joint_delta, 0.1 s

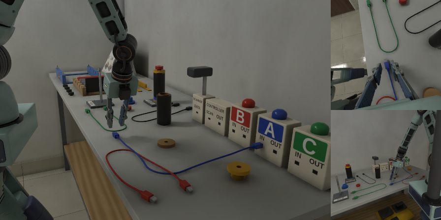R joints 4 24 22 130 30 31 -117, 343 207 915, -12 39 -91, 95 30 0, 30. Torso joints 374. Base. Camera 330 -764 1244, 18 94 -29, 98 -19 0

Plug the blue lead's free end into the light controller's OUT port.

R502512501501501489494500
